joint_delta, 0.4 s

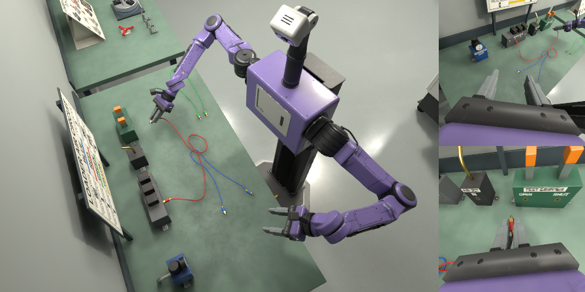R joints 86 105 69 122 38 24 35, 483 -446 955, 78 7 -62, 8 -100 -1, 12. L joints 137 112 65 124 96 86 -63, 418 333 1176, 45 -67 -59, -83 -56 0, 56. Torso joints 809. Base. Camera 693 520 2155, -27 -45 -85, -81 58 -5

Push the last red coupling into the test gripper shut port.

R523474462354481471588488 L500498499499500499501500
